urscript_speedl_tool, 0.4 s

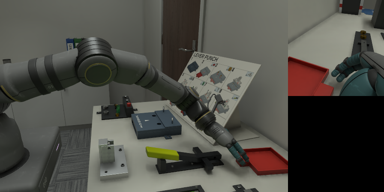R 267 350 532, 64 77 5, 8 0 -100, 44, tips 13 11 104, 18 67 105, 4 68 105. Base. Camera 385, 0 31 95, 100 1 0

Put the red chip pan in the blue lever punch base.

speedl(in_tool([0.000, 0.000, 0.026, 0.00, 0.00, 0.00]), a=5)
rq_move(117)
set_thumb([0.000, 0.000, 0.000])
set_index([0.000, 0.000, 0.000])
set_middle([0.000, 0.000, 0.000])
set_base([0.000, 0.000, 0.000])
